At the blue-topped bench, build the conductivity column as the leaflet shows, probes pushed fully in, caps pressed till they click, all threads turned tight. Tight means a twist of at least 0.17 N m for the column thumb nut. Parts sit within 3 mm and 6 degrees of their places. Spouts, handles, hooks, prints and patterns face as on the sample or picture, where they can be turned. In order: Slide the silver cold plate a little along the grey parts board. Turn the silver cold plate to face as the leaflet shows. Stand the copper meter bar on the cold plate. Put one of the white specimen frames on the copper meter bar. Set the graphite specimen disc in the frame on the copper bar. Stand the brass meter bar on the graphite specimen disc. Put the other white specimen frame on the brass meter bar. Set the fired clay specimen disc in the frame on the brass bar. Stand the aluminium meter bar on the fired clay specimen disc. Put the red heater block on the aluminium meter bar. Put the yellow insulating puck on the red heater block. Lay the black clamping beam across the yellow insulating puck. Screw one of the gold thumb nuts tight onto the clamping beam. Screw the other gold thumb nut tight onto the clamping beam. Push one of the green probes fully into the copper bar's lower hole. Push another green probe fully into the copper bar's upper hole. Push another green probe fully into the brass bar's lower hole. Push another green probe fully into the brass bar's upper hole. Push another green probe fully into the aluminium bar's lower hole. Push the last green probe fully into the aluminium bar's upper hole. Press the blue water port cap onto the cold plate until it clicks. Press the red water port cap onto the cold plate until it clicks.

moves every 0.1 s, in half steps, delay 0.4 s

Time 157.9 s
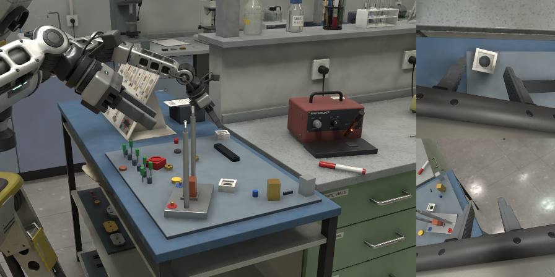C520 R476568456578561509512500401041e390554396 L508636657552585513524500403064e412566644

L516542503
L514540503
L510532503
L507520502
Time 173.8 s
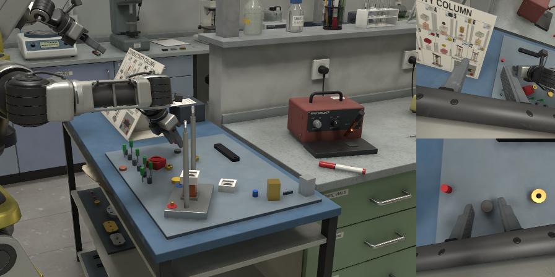C520 R475643621540585535566500425041e467575534 L411568645567562541551500414054e307552640

hold
R500500500500500500479
hold
hold
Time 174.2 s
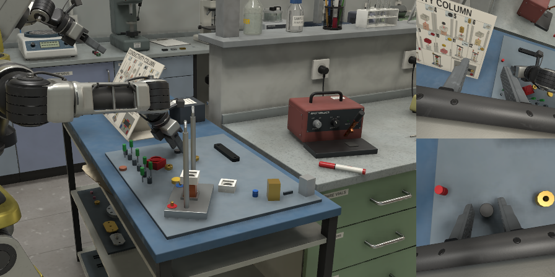C520 R476647622540585535566500425041e466578535 L411568645567562541551500414054e307552640

hold
hold
R498500501500500500496
hold
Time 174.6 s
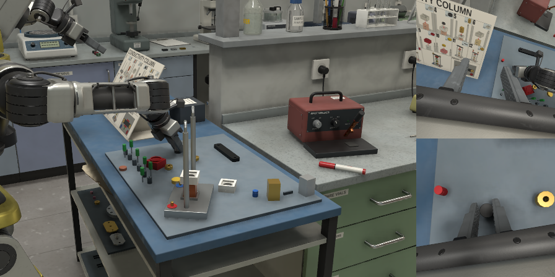C520 R476647622540585535566500425023e466578535 L411568645567562541551500414054e307552640

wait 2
R500494500
R501488497
R502476489500504500500
R502468476500508500500
R505460456500512500500e526466467
R507460433500518500500e531462458
R511462415500522500500
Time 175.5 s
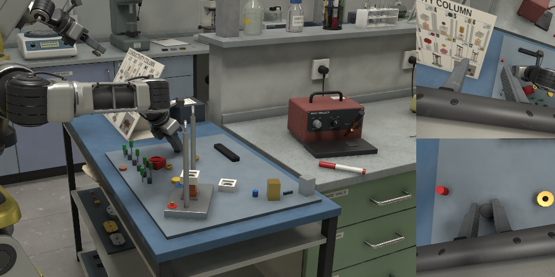C520 R476646622540585535566500425023e466578535 L411568645567562541551500414054e307552640

R512468401500526500500
R513468397500526500500
R512472395497526499500
R512474395497528499500
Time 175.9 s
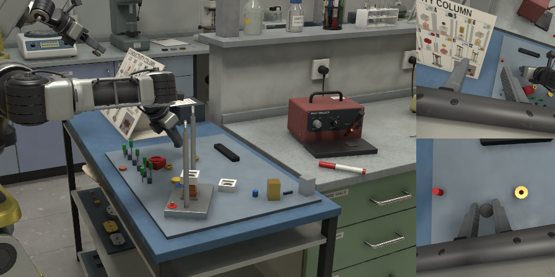C520 R477638613543585532559500419023e471571529 L411568645567562541551500414054e307552640

R510476394498528501500
R510476394500528500500e516480423
R507480393500528500500e512482423
R507482393498528501500e507488423
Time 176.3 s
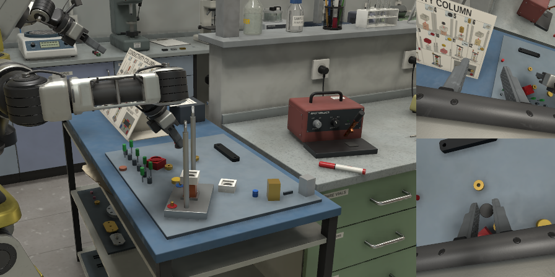C520 R479631592548584524543500410023e478566514 L411568645567562540551500414054e307552640

R506484391498530501500e504492419
R504488392498530501500e500496419
R504492392498530501500e494500421
R504496402498530501500e492502426
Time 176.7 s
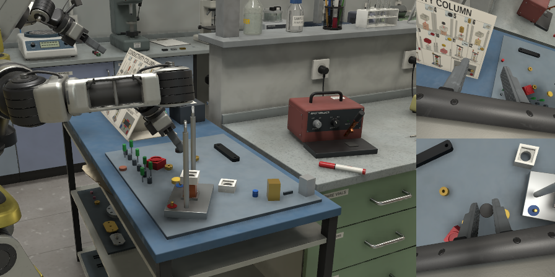C520 R481626569552584514525501403023e482563498 L411569645567562540551500414054e307552640

R503498416498526501500
R503500439498518501500
R503500463500510500500
R503500484500506500500
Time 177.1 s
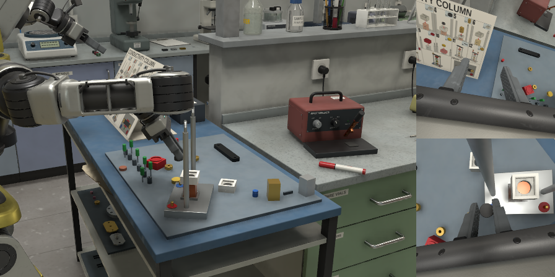C520 R482623546553585502503500400023e482562480 L411568645567562540551500414054e307552640

R500500496
hold
hold
R506500500
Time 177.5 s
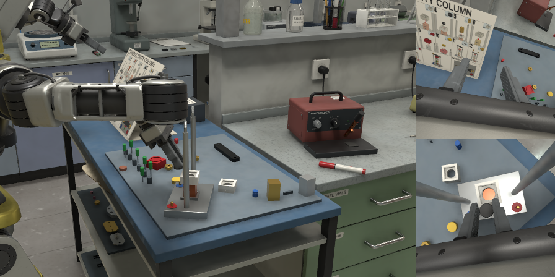C520 R483623533553585495489500401023e480563469 L411568645567562541551500414054e307552640

R514500497
R526500495
R534502494
R530506495500498500500
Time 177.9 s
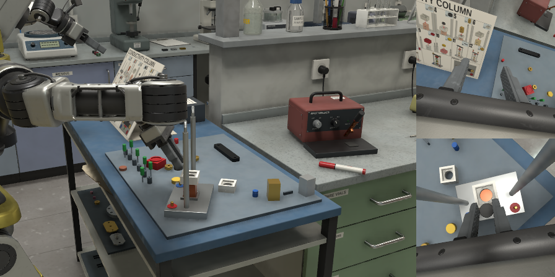C520 R483623532553585494488500401023e479563469 L411568645567562541551500414054e307552640

R520510497
R508514499
R502516499
R500512500
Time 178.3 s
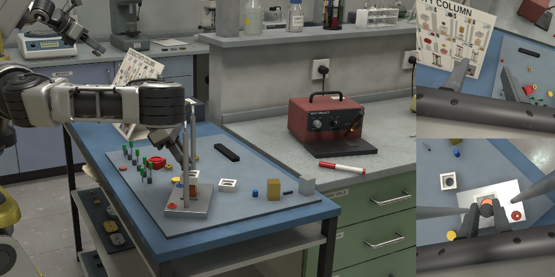C520 R489623531553585494488500401023e479563466 L411568645567562541551500414054e307552640

R500508500
hold
hold
hold
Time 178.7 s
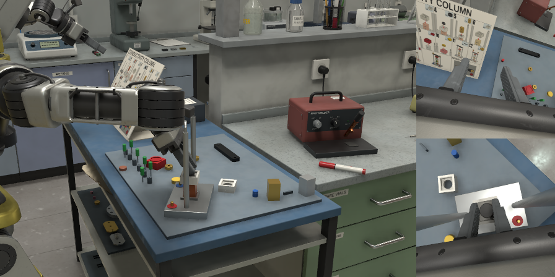C520 R491626530553585494489500401023e478565465 L411568645567562541551500414054e307552640

R500500500500500500511
hold
hold
hold
R498498501
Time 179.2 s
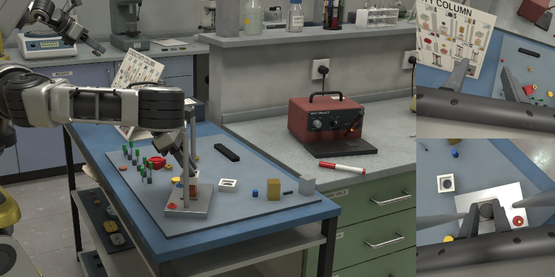C520 R491627530553585494489500401023e478565465 L411568645567562541551500414054e307552640

R496492501
R488486502
R474482505
R468484506
R470492505
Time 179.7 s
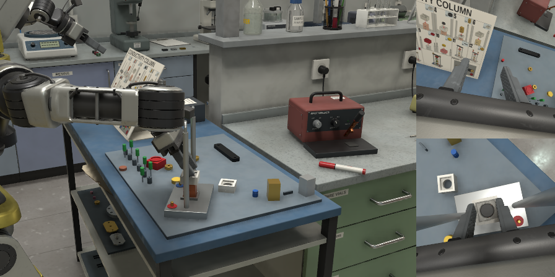C520 R490626530553585494489500401034e478565465 L411568645567562541551500414054e307552640

R480498503
R490500502
R498500501
hold
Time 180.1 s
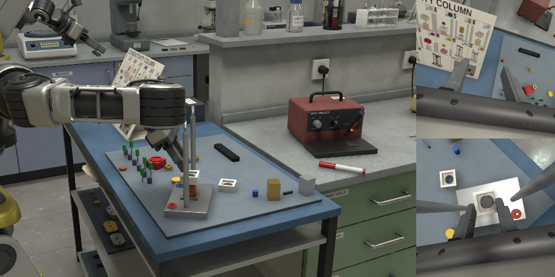C520 R486623531553585494489500401034e479564467 L411568645567562541551500414054e307552640

hold
R499498513e505490513
R498494529500498500500
R498488552500494500500
R498486573499490498500
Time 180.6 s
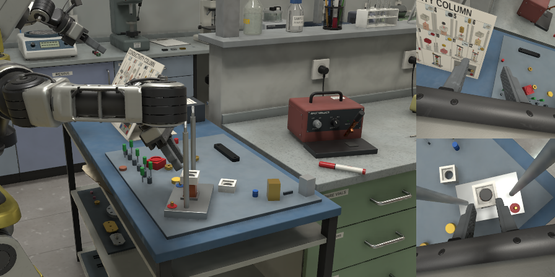C520 R483623532553585494489500401034e479564469 L411568645567562541551500414054e307552640

R503482593499486498500
R511482605499482498500
R526482604502482499500e498484575
R544486595502482499519
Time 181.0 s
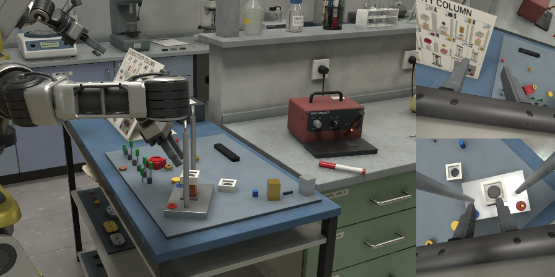C520 R483622538553585495491500400034e481562475 L411568645567562541551500414054e307552640

R567488577500482500500
R585494556501484502500
R598502528503488501500
R603508500
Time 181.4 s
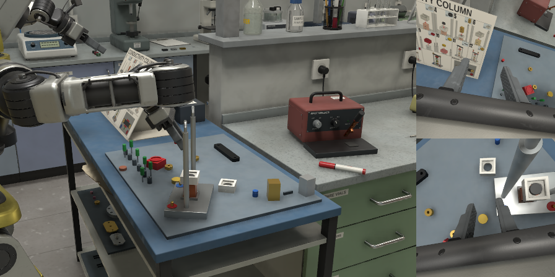C520 R485618559554584501502499400034e482559493 L411568645567562541551500414054e307552640

R604514474500498500500
R600520454500502500500
R592526438500504500500e501510452
R582528429500506500500e500506455
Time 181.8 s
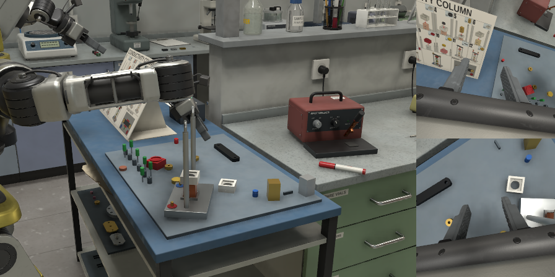C520 R502617572553585507513500401053e482560497 L411569645567562541551500414054e307552640

R574528423502508499500e500512453
R565532418502510499500
R555534420500510500500
R544530430500510500500
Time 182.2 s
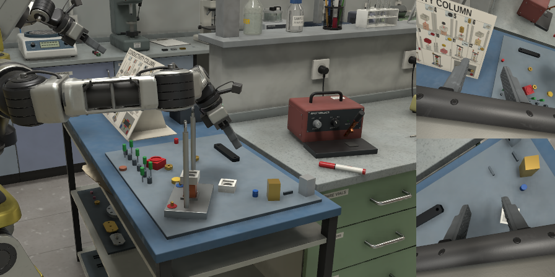C520 R523621563552585506513499401053e482563490 L411569645567562541551500414054e307552640

R529520451
R516512468499504498500
R508506486
hold
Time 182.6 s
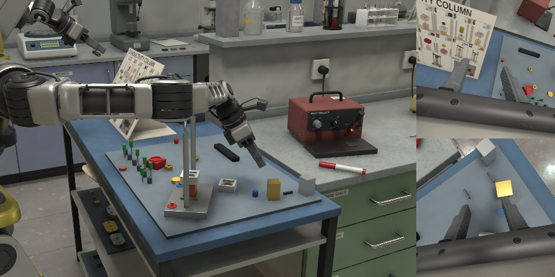C520 R537627547552585503506500400053e482566479 L411568645567562541551500414054e307552640

hold
hold
hold
hold
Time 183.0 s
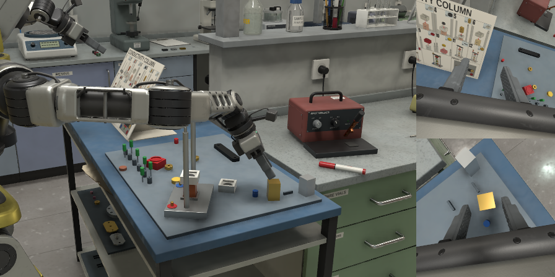C520 R542631539553585501502500400053e481567475 L411568645567562541551500414054e307552640

R502506499
R504516500
R510530498
R513540500
R511538500501498502500
R509530501
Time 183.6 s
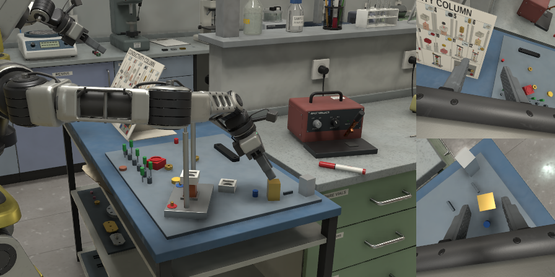C520 R542632539553585501502500400053e481567476 L411568645567562541551500414054e307552640

R506518500500500500500
R504512500
hold
hold
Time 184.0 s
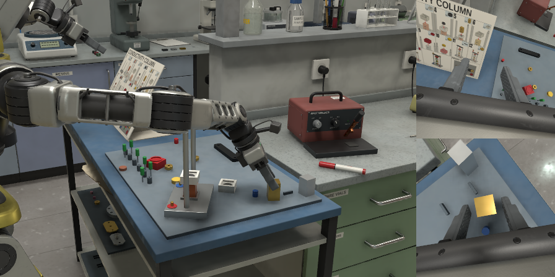C520 R544639539553585502503500400053e482571478 L411568645567562541551500414054e307552640

R500498500500500500472
hold
R500500500
hold
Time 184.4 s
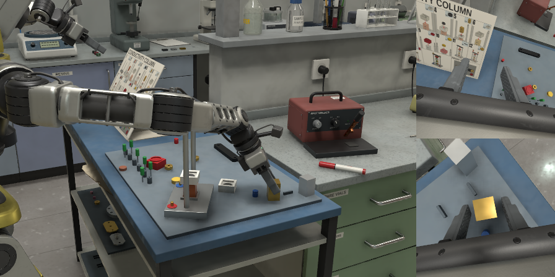C520 R545641539553585501503500400053e482572479 L411568645567562541551500414054e307552640

hold
R500500500500500500492
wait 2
R500494500
R500488500
R501478502502496499500
R499472503502490499500
R498472501499482498500
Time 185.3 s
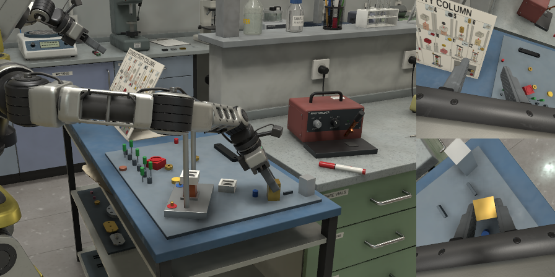C520 R545641539552585501503500400031e482572479 L411568645567562541551500414054e307552640

R499476503499474498500
R496482506500466500500e497486475
R495488504500464500500
R493492503500462500500
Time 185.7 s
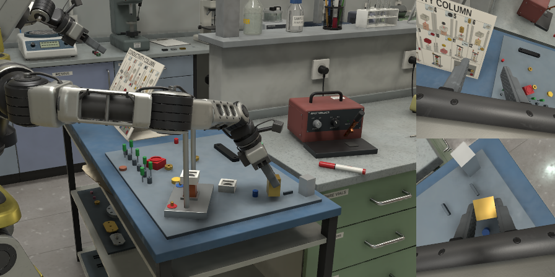C520 R545637539552585504508500400031e481571478 L411568645567562541551500414054e307552640

R493492503500462500500
R490490502502462499500
R488488502502462499500
R487488500500462500500
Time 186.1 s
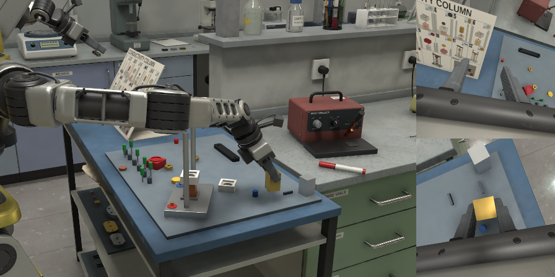C520 R544634540550585517532500405031e481568472 L412568645567562541551500414054e307552640

R487488500499462498500
R485488499499462498500
R482488498500462500500
R482488498500462500500
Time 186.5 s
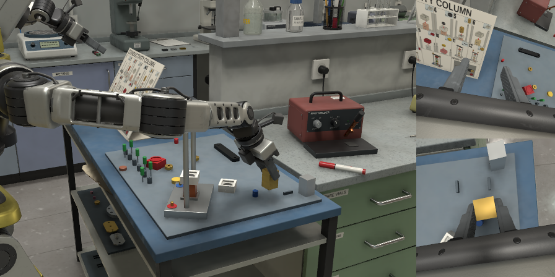C520 R542633540543585531558500418031e479569467 L412568645567562541551500414054e307552640

R482488498500462500500
R480488497500462500500
R477486496502462499500
R477486496502462499500
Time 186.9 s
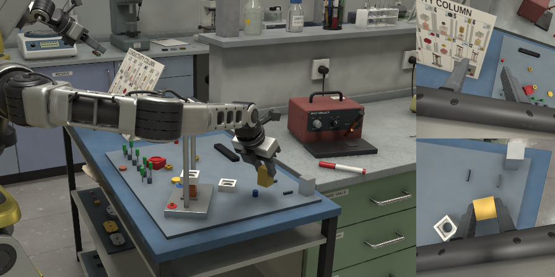C520 R539631540533585541578500438031e477569462 L412568645567562541551500414054e307552640

R476488494500462500500
R474488495499462498500
R474488493499462498500
R474486493502462499500
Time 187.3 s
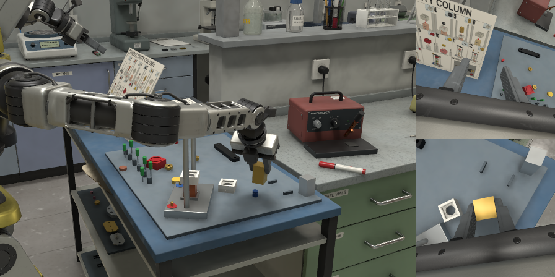C520 R534628540520585549592500462031e476570460 L412569645567562541551500414054e307552640

R476486492503462501500
R474486493500462500500
R473488491500460500500
R473486491500460500500e505490507
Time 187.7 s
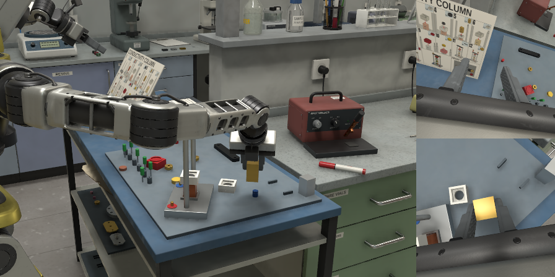C520 R529626538506585553599500489031e476570458 L411568645567562541551500414054e307552640

R473488491500462500500e503492507
R474486493500462500500
R473488491500462500500
R473488491500462500500
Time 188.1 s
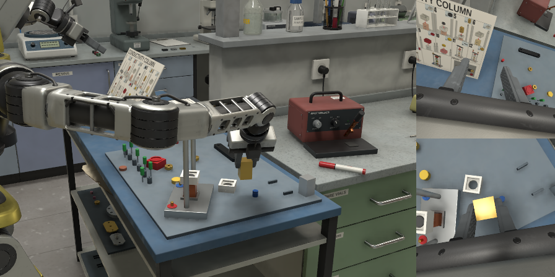C520 R523624536490584553598500518031e476571459 L411569645567562541551500414054e307552640

R473488491500464500500
R473488491500464500500
R473488491502462499500
R474490493500462500500
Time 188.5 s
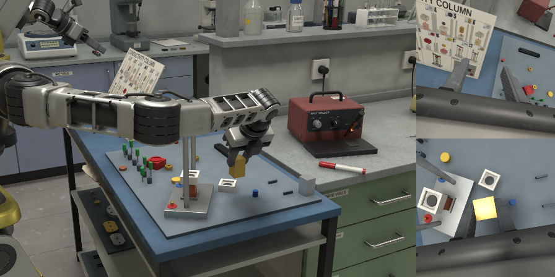C520 R518622534476585548589500545031e477570461 L412569645567562541551500414054e307552640

R474490493500462500500
R474488493500462500500
R474488493500462500500
R474488495500462500500
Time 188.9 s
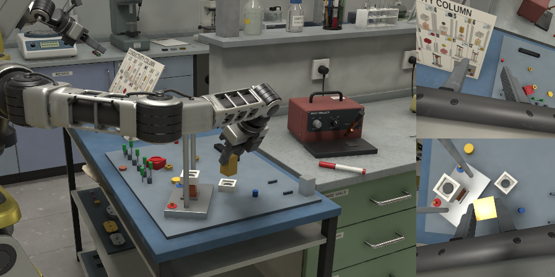C520 R512620533464585539573499568031e478569463 L412568645567562541551500414054e307552640

R473488495500462500500
R473486495500462500500
R473486495500464500500
R477488496500466500500e502492516
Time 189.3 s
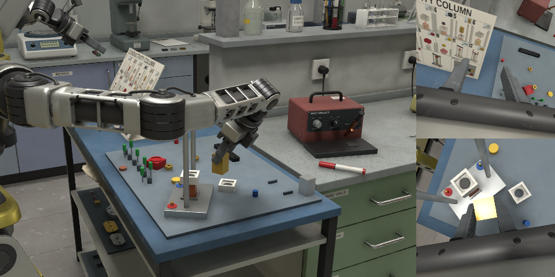C520 R506618531454585527551500586031e479569466 L412568645567562541551500414054e307552640

R480490497500472500500e505492513
R485492499500480500500e504492511
R491494499500488500500
hold
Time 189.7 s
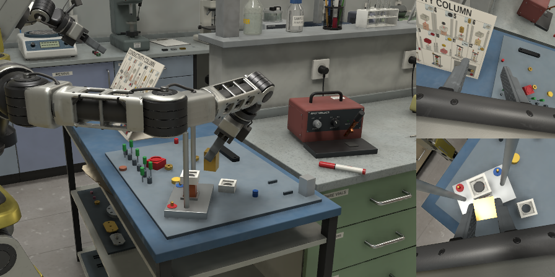C520 R501615530449585514525499597031e480568469 L412568645567562541551500414054e307552640

hold
hold
R492500501
R482502503498498501500
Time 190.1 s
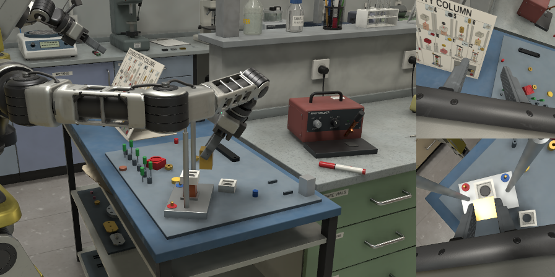C520 R498614530448585507512500599031e480567471 L411569645567562541551500414054e307552640

R467506504
R457508505
R461512504
R471514502
R484516502
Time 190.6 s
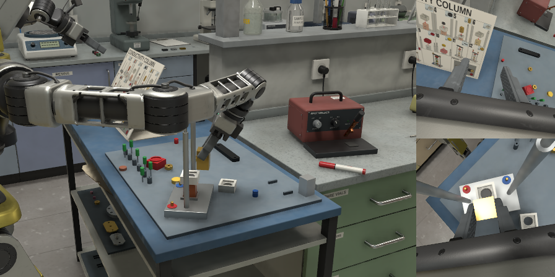C520 R495615530448585505511500599031e480567470 L412569645567562541551500414054e307552640

R494516500
R499512498
R500508500
hold
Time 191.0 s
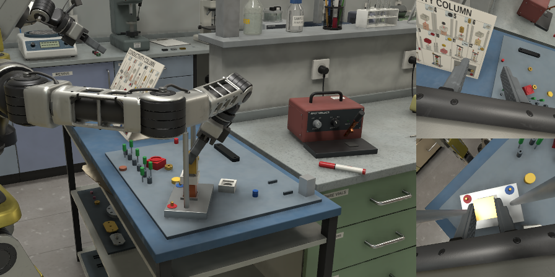C520 R488618531448585505511500599031e479568467 L411568645567562541551500414054e307552640

R500500500
hold
hold
R500502500500500500510
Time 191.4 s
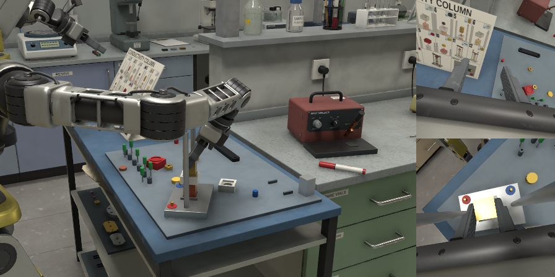C520 R487621531448585506511500599031e479569466 L411568645567562541551500414054e307552640

hold
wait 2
R500498500
R504492499
R515484499
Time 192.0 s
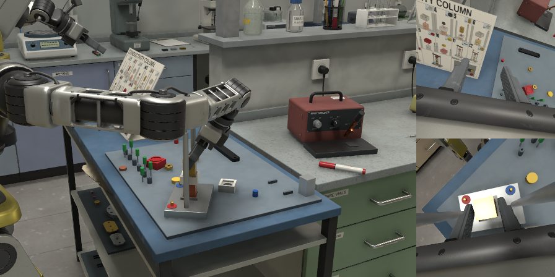C520 R487621531448585506511500599041e479569466 L411569645567562541551500414054e307552640

R527478498
R539478496500506500500
R546480498500512500500
R543488501502520499500
R534496506501528497500
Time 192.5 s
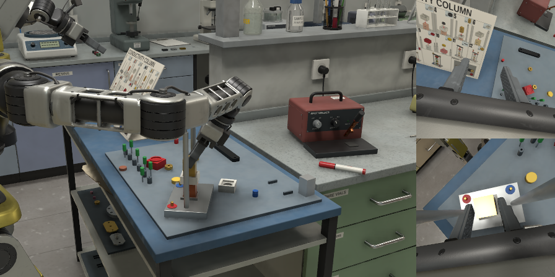C520 R489619531448585506511500599041e479569467 L411568645567562541551500414054e307552640

R526504507499534498500
R521508511499538498500
R518512513499540498500
R514512516499538498500
